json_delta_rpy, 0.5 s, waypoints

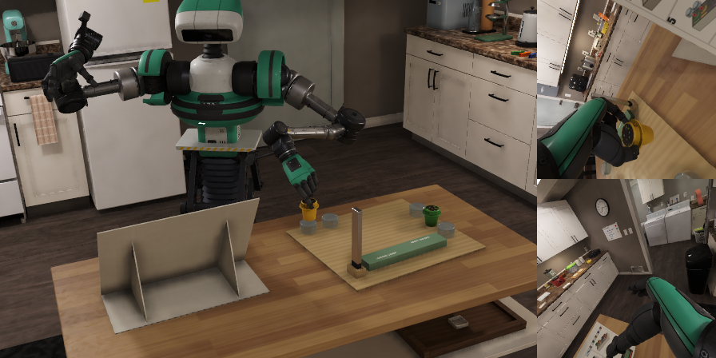R 558 -232 541, 68 51 -53, 59 -80 -2, 96, tips 15 -12 123, 21 106 124, 4 106 125, -13 107 122, -28 104 102. L 431 378 161, -13 38 -92, -93 -37 -2, 27, tips 15 -17 125, 15 -73 126, 6 -45 63, -10 -42 56, -22 -42 51. Base. Camera 2175 525 983, -91 -14 -39, -13 99 -4

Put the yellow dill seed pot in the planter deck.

{"right": {"position": {"x": -0.3, "y": -0.3, "z": 0.0}, "rotation": {"roll": 0.1, "pitch": 0.0, "yaw": 0.0}, "index": {"index_x": 0.0, "index_y": -0.1, "index_z": 0.0}, "ring": {"ring_x": 0.0, "ring_y": -0.1, "ring_z": 0.0}}, "left": {"position": {"x": 26.1, "y": -171.3, "z": 17.9}, "rotation": {"roll": -0.3, "pitch": -0.4, "yaw": -13.9}, "grip": 0.12, "thumb": {"thumb_x": 1.0, "thumb_y": -14.6, "thumb_z": -2.1}, "index": {"index_x": 1.1, "index_y": 13.7, "index_z": -2.9}, "middle": {"middle_x": 0.0, "middle_y": -0.1, "middle_z": 0.0}, "ring": {"ring_x": -0.2, "ring_y": -0.2, "ring_z": -0.1}, "little": {"little_x": 0.6, "little_y": 0.0, "little_z": 0.6}}}
